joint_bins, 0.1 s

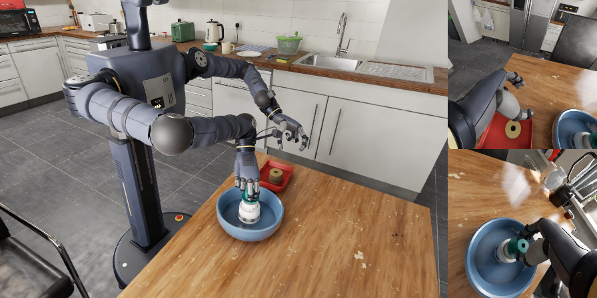R joints 88 3 -107 94 -115 103 -36, 491 -1 119, 1 1 -100, 62 -79 0, 23, tips 14 26 124, 24 63 125, 5 64 125, -10 41 57, -21 41 52. L joints 29 74 -47 128 25 -46 117, 515 247 181, 37 -60 -71, -85 -53 0, 59, tips 15 -10 125, 24 -84 126, 6 -84 125, -10 -41 66, -22 -40 59. Torso joints 682. Base. Camera 801 -591 689, -49 70 -52, 82 58 0

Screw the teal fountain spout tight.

118 122 136 107 138 142 153 21 128 128 128 128 128 128 128 128 128 127 129 128 128 129 127 126 127 127 127 124 129 129 157 128 128 128 128 128 128 128 128 128 128 128 128 128 128 128 132 128 128 128
